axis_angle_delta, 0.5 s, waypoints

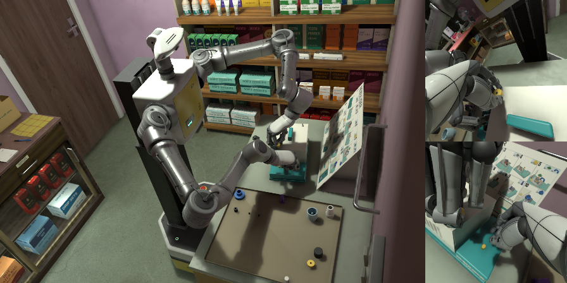R 550 -33 62, -2 30 -95, 93 36 10, 5, tips 17 40 134, 25 61 135, 7 61 135, -11 44 72. L 492 36 127, 0 -1 -100, 76 65 -1, 13, tips 16 -37 133, 26 -67 135, 5 -67 135, -11 -43 67. Base. Camera 832 -1061 1168, -39 65 -65, 91 37 -18

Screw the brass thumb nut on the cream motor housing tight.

right position: -0.1 -0.2 -1.4; rotation: -0.06 0.98 -0.17 1.3; gripper: 1.3; thumb: 0.0 0.0 0.0; index: 0.0 0.0 0.0; middle: 0.1 1.4 0.7; ring: 0.0 0.0 0.0
left position: 0.0 -0.2 0.0; rotation: 0.01 0.00 -1.00 43.8; gripper: 0.0; thumb: 0.3 -3.3 -1.6; index: -0.3 2.0 -0.7; middle: 0.1 1.8 -0.8; ring: 0.0 -0.2 -0.6
base: 0.0 0.0 0.0
